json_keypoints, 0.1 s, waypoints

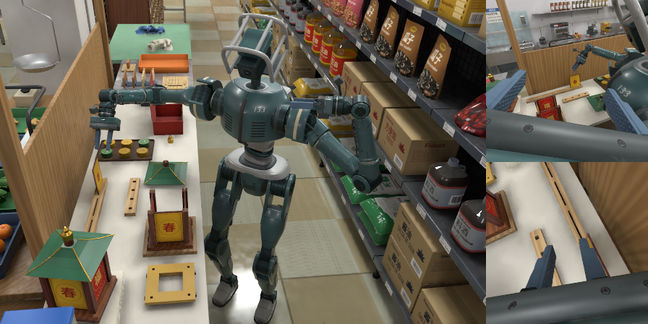R 382 -504 235, 59 23 -77, 34 -94 -2, 34. L 235 233 548, 24 -97 -7, -93 -20 -32, 110. Base. Camera 1482 619 1154, -76 -35 -55, -43 90 4
{"right": {"points": [310.6, -531.3, 328.3, 372.4, -478.6, 235.9, 390.9, -529.4, 235.1]}, "left": {"points": [206.9, 349.6, 556.1, 175.2, 220.1, 527.0, 295.6, 246.6, 568.5]}, "base": [0.0, 0.0, 0.000]}

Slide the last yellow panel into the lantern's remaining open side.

{"right": {"points": [303.4, -603.4, 277.9, 351.4, -538.9, 184.8, 380.8, -584.4, 184.2]}, "left": {"points": [207.2, 349.6, 555.5, 175.6, 220.0, 526.3, 295.9, 246.5, 567.8]}, "base": [0.2, -0.4, 0.000]}
